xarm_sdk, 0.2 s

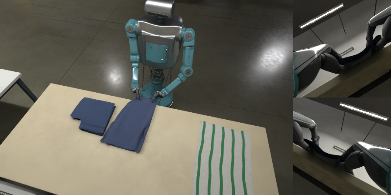R 523 -46 828, 88 45 -12, 11 4 99, 0, tips 15 38 126, 22 53 126, 4 53 126. L 520 68 828, 95 -29 -9, -9 2 -100, 1, tips 15 -36 126, 22 -51 126, 9 -52 126. Base. Camera 1319 223 1951, -58 -15 -80, -26 97 1
right.set_servo_cartesian([523.0, -46.2, 827.7, 97.1, -0.7, 116.9])
right.set_gripper_position(2)
right.move_thumb(15.3, 37.9, 125.5)
right.move_index(22.0, 53.1, 126.5)
right.move_middle(3.9, 53.1, 126.4)
left.set_servo_cartesian([520.4, 68.0, 828.4, -95.1, -0.4, -107.1])
left.set_gripper_position(5)
left.move_thumb(15.2, -35.8, 125.8)
left.move_index(21.6, -50.5, 125.7)
left.move_middle(8.9, -52.1, 126.2)
base.move(0.0, 0.0, 0.0)

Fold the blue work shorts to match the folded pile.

right.set_servo_cartesian([513.2, -42.3, 834.2, 99.0, -1.3, 116.8])
right.set_gripper_position(0)
right.move_thumb(18.9, 74.3, 107.7)
right.move_index(18.2, 28.0, 114.5)
right.move_middle(4.7, 40.2, 119.3)
left.set_servo_cartesian([510.5, 70.8, 834.8, -97.1, -0.8, -107.1])
left.set_gripper_position(0)
left.move_thumb(19.4, -74.4, 107.7)
left.move_index(18.2, -26.9, 114.0)
left.move_middle(5.0, -39.4, 119.4)
base.move(0.0, 0.1, 0.0)
